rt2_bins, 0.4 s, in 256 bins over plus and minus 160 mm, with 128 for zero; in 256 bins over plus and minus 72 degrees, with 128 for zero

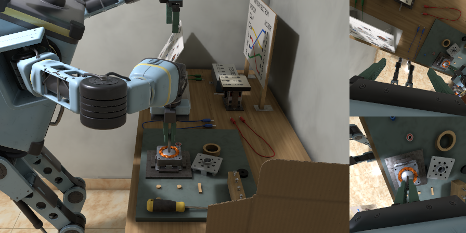R 417 -292 124, 1 1 -100, 99 -16 0, 8. L 482 46 376, 0 0 -100, 0 -100 0, 110. Base. Camera 232 -1248 734, 18 86 -48, 98 -19 3

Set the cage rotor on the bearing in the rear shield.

0 126 127 127 128 128 128 254 128 128 128 128 128 128 0 128 128 128
